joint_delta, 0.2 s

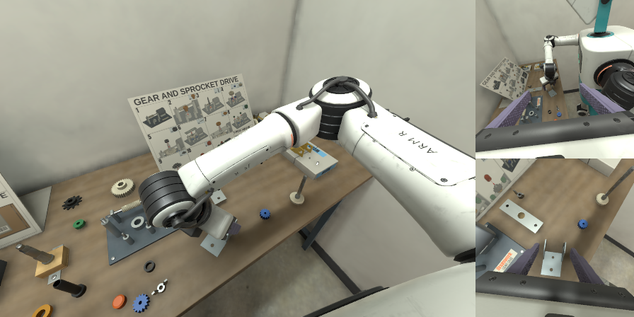R joints 92 7 -103 111 -103 99 152, 379 -52 916, 26 -31 -91, -75 -66 1, 80. L joints 98 119 -61 123 -17 87 -53, 223 280 1244, 22 -86 -45, -97 -24 -2, 128. Torso joints 385. Base. Head -17 43. Camera 149 -24 1359, 69 -22 -69, -30 -95 0

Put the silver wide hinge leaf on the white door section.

R480511476493469478493500 L500500500500500500500500 B500500500
